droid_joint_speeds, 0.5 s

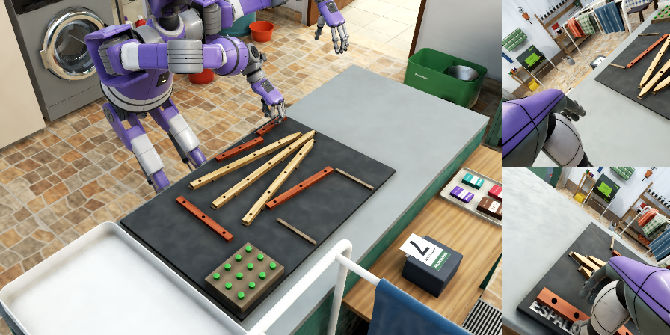R joints 142 -1 -110 107 67 -77 113, 458 122 54, 0 0 -100, 100 1 0, 33, tips 15 23 125, 24 71 125, 6 70 125, -10 41 66. L joints 122 85 -59 106 94 -83 8, 472 387 229, 0 0 -100, -97 25 0, 96, tips 15 12 123, 21 -106 124, 4 -106 125, -13 -107 122. Torso joints 342. Base. Camera 1337 -927 1007, -52 55 -65, 73 68 0

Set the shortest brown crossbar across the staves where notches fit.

[-0.08, -0.02, -0.04, -0.01, -0.08, 0.00, 0.04, 0.66, 0.000, 0.000, 0.000, 0.000, 0.000, 0.000, 0.000, 0.000, 0.000, 0.000, 0.000, 0.000, 0.00, 0.00, 0.00, 0.00, 0.00, 0.00, 0.00, 0.00, 0.000, 0.000, 0.000, 0.000, 0.000, 0.000, 0.000, 0.000, 0.000, 0.000, 0.000, 0.000, 0.000, 0.000, 0.000, 0.000]
